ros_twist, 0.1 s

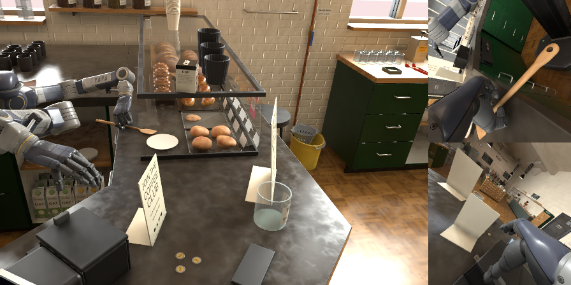R 458 -471 201, 36 -12 -93, 88 -29 38, 96, tips 15 -12 123, 21 106 124, 4 106 125, -13 107 122, -28 104 102. L 537 226 1, 31 -17 -93, 49 87 0, 11, tips 17 -29 105, 18 -66 106, 7 -44 71, -10 -40 62, -21 -40 56. Camera 645 -1258 750, 17 86 -49, 98 -17 5

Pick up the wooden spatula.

right_twist: {linear: {x: 0.000, y: 0.000, z: 0.000}, angular: {x: 0.00, y: 0.00, z: 0.00}}
right_gripper: {position: 0.096}
right_thumb: {thumb_x: 0.000, thumb_y: 0.000, thumb_z: 0.000}
right_index: {index_x: 0.000, index_y: 0.000, index_z: 0.000}
right_middle: {middle_x: 0.000, middle_y: 0.000, middle_z: 0.000}
right_ring: {ring_x: 0.000, ring_y: 0.000, ring_z: 0.000}
right_little: {little_x: 0.000, little_y: 0.000, little_z: 0.000}
left_twist: {linear: {x: -0.056, y: 0.028, z: 0.072}, angular: {x: -0.02, y: 0.09, z: 0.51}}
left_gripper: {position: 0.017}
left_thumb: {thumb_x: 0.000, thumb_y: 0.026, thumb_z: 0.011}
left_index: {index_x: -0.004, index_y: -0.020, index_z: 0.009}
left_middle: {middle_x: 0.000, middle_y: 0.000, middle_z: 0.026}
left_ring: {ring_x: 0.001, ring_y: 0.001, ring_z: 0.017}
left_little: {little_x: -0.002, little_y: 0.005, little_z: 0.017}
